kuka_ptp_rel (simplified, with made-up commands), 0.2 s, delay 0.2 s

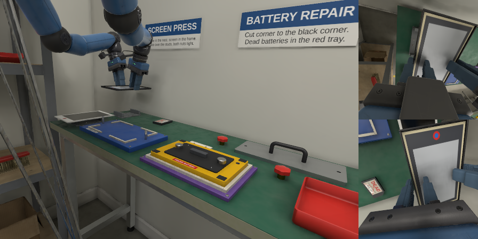R joints -35 40 55 12 -85 38, 562 172 156, 1 26 -96, 6 96 26, 25. L joints 15 26 79 16 -109 -13, 569 284 158, -1 -27 -96, -5 -96 27, 25. Torso joints 774. Base. Camera -109 -552 244, 80 54 -24, 57 -82 6

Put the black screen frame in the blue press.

R: PTP_REL {A1 0.02, A2 0.23, A3 -0.41, A4 -0.01, A5 0.17, A6 -0.05}
R: GRIP(23.5)
L: GRIP(23.5)
SET_torso({t1 17.6})
